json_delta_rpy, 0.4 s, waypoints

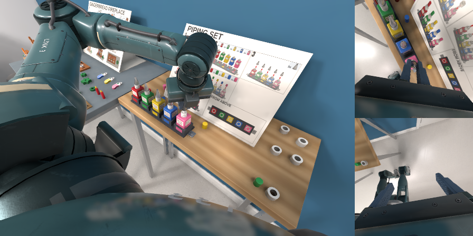R 287 -326 242, 0 0 -100, 0 -100 0, 110. L 375 278 119, 25 32 -92, 78 -62 0, 15. Base. Camera 90 54 432, 52 47 -72, 67 -75 0

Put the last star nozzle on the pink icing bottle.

{"right": {"position": {"x": 0.1, "y": -0.1, "z": -0.2}}, "left": {"position": {"x": 1.7, "y": 1.8, "z": -11.0}, "rotation": {"roll": 0.7, "pitch": 0.0, "yaw": 0.0}, "grip": 0.11}, "base": {"forward": 0.0, "left": 0.1, "turn_left": 0.0}}
